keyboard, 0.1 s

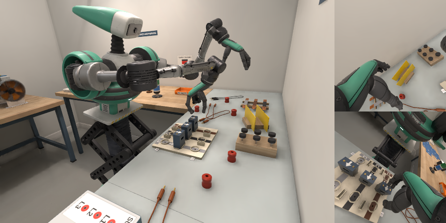R 124 301 779, 12 99 -8, -86 15 50, 42, tips 15 19 125, 24 76 126, 6 76 126, -10 40 66, -21 39 59. L 315 128 883, 0 100 0, -87 0 49, 96, tips 15 12 123, 21 -106 124, 4 -106 125, -13 -107 122, -28 -104 102. Base. Camera 1216, -2 36 93, 100 6 0

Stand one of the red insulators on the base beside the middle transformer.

R> x2
